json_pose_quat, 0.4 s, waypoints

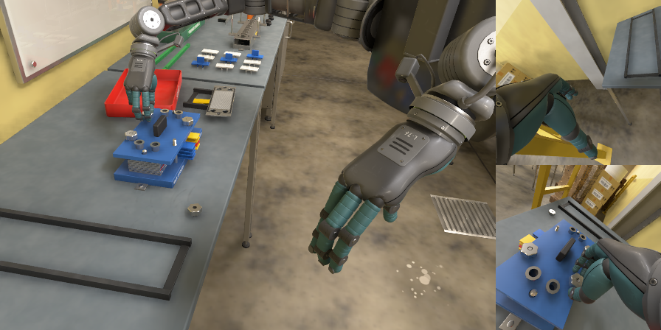R 526 -435 90, -1 1 -100, 61 79 0, 30, tips 15 24 124, 24 69 125, 5 69 125, -10 43 56. L 496 235 228, 0 0 -100, -100 0 0, 96, tips 15 12 123, 21 -106 124, 4 -106 125, -12 -107 122. Base. Camera 792 433 533, -46 -69 -56, -85 53 5
{"right": {"position": [0.526, -0.435, 0.090], "rotation": [0.006, -0.322, -0.947, -0.002], "gripper": 0.030, "thumb": [0.015, 0.024, 0.124], "index": [0.024, 0.069, 0.125], "middle": [0.005, 0.069, 0.125], "ring": [-0.010, 0.043, 0.056]}, "left": {"position": [0.496, 0.235, 0.228], "rotation": [0.001, 0.707, -0.707, 0.000], "gripper": 0.096, "thumb": [0.015, 0.012, 0.123], "index": [0.021, -0.106, 0.124], "middle": [0.004, -0.106, 0.125], "ring": [-0.012, -0.107, 0.122]}, "base": [0.000, 0.000, 0.000]}

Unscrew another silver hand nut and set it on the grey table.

{"right": {"position": [0.526, -0.434, 0.089], "rotation": [0.006, -0.602, -0.798, -0.002], "gripper": 0.033, "thumb": [0.015, 0.023, 0.124], "index": [0.024, 0.070, 0.125], "middle": [0.006, 0.070, 0.125], "ring": [-0.010, 0.040, 0.063]}, "left": {"position": [0.496, 0.235, 0.229]}, "base": [0.000, 0.000, 0.001]}
